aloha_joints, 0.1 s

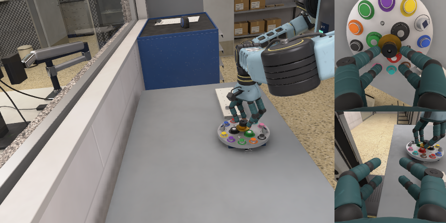R joints -56 51 28 116 130 -86 -19, 215 -250 110, -9 96 -27, 100 9 0, 30, tips 19 -23 131, 19 23 131, -19 23 131, -19 -23 131. L joints 80 14 -101 106 -103 80 45, 343 -24 63, -1 0 -100, 65 -76 0, 31, tips 19 23 131, 19 -24 131, -19 -23 131, -19 23 131. Torso joints 658. Base. Camera 540 767 531, 7 -88 -46, -99 -2 -11
[1.400, 0.249, -1.766, 1.857, -1.796, 1.390, 0.778, 0.28, 0.019, 0.023, 0.131, 0.019, -0.024, 0.131, -0.019, -0.023, 0.131, -0.019, 0.023, 0.131, -0.979, 0.895, 0.490, 2.018, 2.261, -1.496, -0.326, 0.27, 0.019, -0.023, 0.131, 0.019, 0.023, 0.131, -0.019, 0.023, 0.131, -0.019, -0.023, 0.131, 0.658, 0.000, 0.000, 0.000]

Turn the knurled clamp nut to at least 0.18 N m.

[1.355, 0.232, -1.717, 1.806, -1.821, 1.432, 1.381, 0.28, 0.019, 0.023, 0.131, 0.019, -0.024, 0.131, -0.019, -0.023, 0.131, -0.019, 0.023, 0.131, -0.979, 0.895, 0.490, 2.018, 2.261, -1.496, -0.326, 0.26, 0.019, -0.023, 0.131, 0.019, 0.023, 0.131, -0.019, 0.023, 0.131, -0.019, -0.023, 0.131, 0.658, 0.000, 0.000, 0.000]
